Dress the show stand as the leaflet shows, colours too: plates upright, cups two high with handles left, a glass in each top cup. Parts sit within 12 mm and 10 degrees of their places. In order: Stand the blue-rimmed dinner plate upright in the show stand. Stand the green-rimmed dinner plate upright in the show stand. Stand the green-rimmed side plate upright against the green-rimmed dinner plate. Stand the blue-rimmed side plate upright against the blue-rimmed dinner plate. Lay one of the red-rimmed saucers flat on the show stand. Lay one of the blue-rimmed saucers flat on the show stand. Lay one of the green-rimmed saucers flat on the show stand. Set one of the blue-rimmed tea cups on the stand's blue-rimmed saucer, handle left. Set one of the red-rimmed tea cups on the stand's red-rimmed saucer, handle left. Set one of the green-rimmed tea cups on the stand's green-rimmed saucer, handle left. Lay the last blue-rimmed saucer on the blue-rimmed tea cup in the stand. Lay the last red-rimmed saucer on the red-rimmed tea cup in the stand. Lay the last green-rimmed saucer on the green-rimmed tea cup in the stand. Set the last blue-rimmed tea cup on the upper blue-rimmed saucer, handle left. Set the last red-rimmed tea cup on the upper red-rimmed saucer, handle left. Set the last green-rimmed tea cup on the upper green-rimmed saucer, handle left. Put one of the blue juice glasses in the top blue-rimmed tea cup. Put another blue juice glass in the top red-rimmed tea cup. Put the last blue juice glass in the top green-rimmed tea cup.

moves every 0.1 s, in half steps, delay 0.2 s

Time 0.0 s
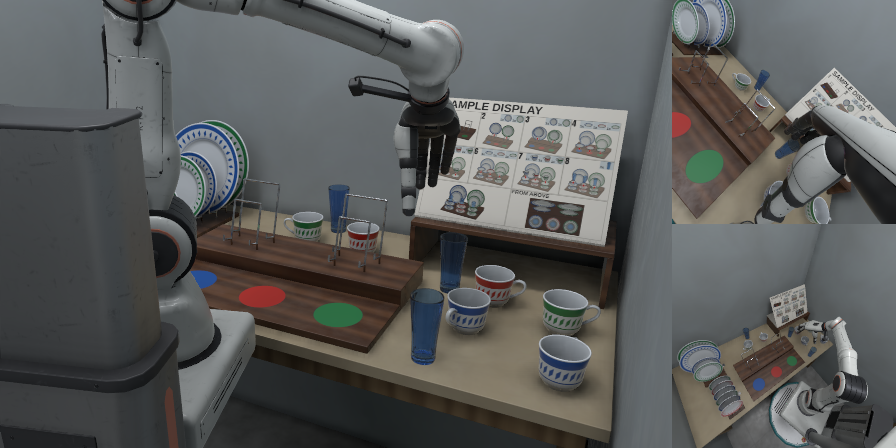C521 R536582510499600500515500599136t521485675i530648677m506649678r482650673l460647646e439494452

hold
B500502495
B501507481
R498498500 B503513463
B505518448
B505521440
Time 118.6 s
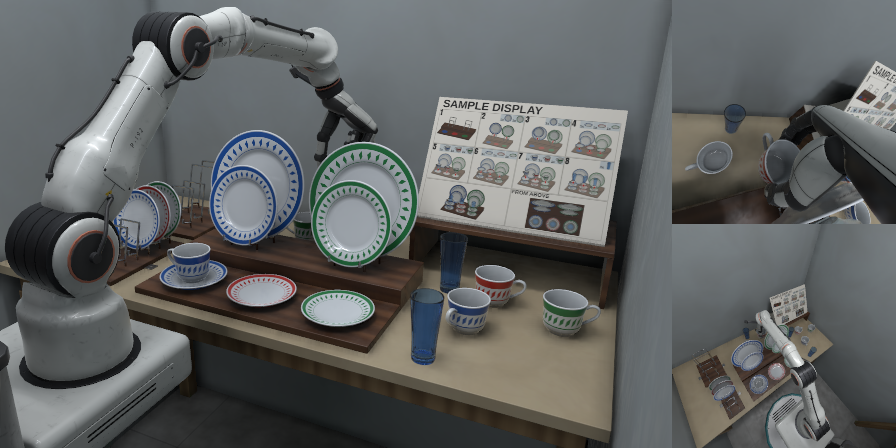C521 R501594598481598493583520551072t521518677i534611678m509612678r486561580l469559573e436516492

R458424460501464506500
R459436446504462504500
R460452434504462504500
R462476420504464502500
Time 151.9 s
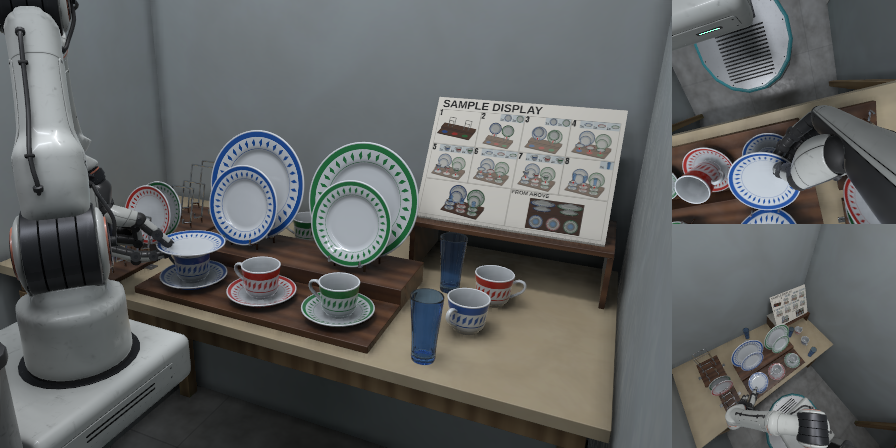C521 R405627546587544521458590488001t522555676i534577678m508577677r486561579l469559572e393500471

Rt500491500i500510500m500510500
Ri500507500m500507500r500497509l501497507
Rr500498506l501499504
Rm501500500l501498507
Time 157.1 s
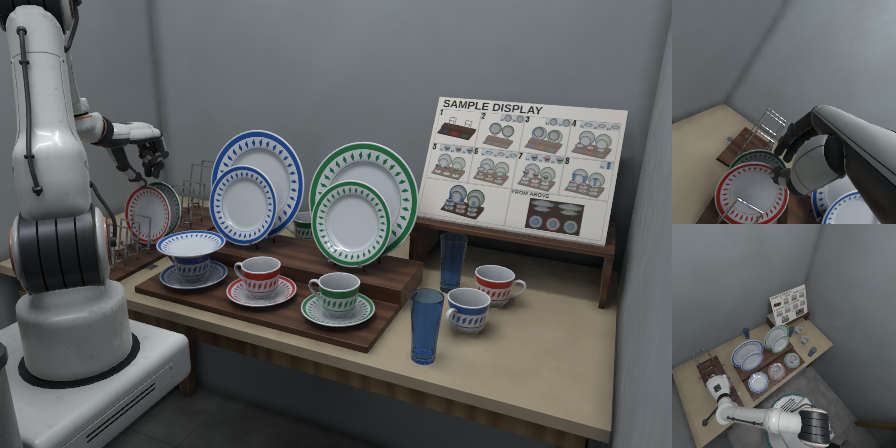C521 R381604603517592535537461584018t522547676i534586678m509586677r486557594l470556584e394500470

hold
R502504498
R502512496
R504524496498500500500
R504532498
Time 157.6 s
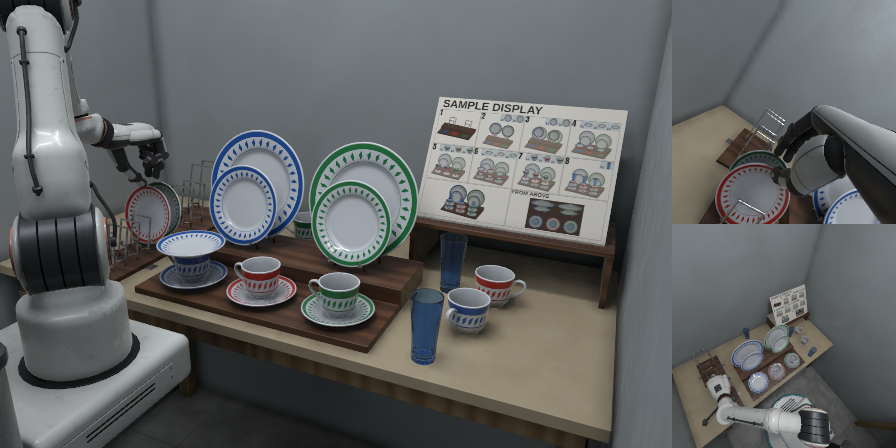C521 R381605603516592536538461584018t522547676i534586678m509586677r486557594l470556584e394500471

R502534498
R502528498t500502500i500498500m500498500
R502518498t500504500i500496500m500496500
R502510500i500496500m500496500
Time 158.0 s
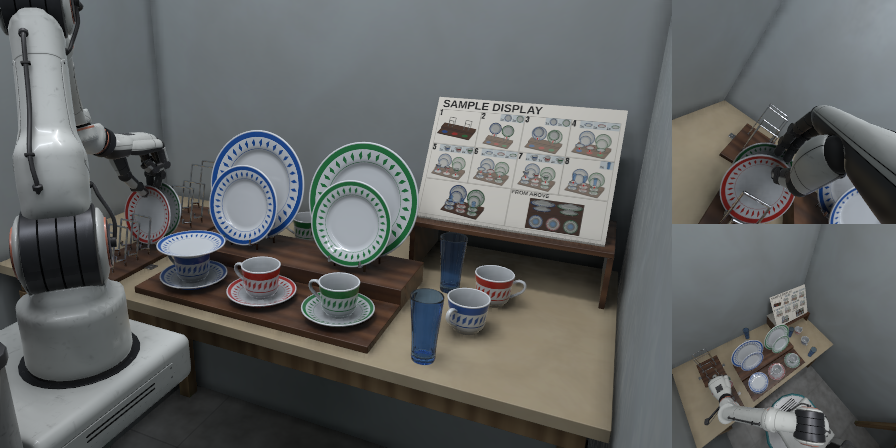C521 R381611603516592535538462584018t522547676i534586678m509586677r486557594l470556584e393501474

Rt500504500i500496500m500496500
Rt500504500i500496500m500496500
Ri500496500m500496500
Rt499504500i500495500m500495500
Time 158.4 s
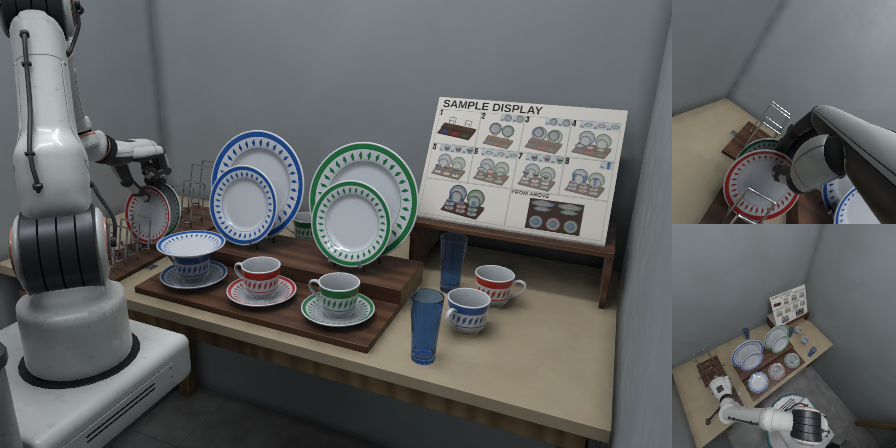C521 R381614604516592535538462584009t522551676i534582678m509582678r486557594l470556584e393502476

Rt499504500i500495500m500495500
Rt500501500i500495500m499500500
Rt501513495i498494497m499494496r500500498l500500499
Rt503527489i496488494m499488493r500500496l500500496
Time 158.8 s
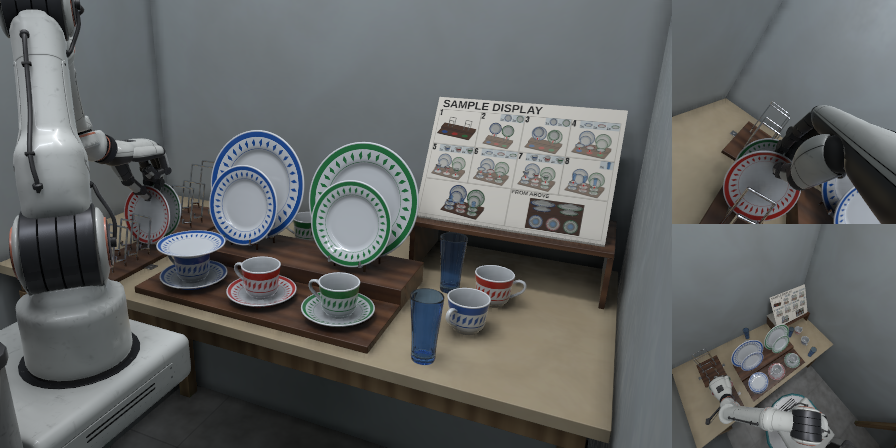C521 R381614604516592535538462584001t521555677i534577678m509577678r486557594l470556584e393502476

Rt505537482i495483491m499483490r500500496l501500496
Rt505535483m498483491r500500496l501501496
Ri497482492r499500496l501501496
Rt505534484r499500496
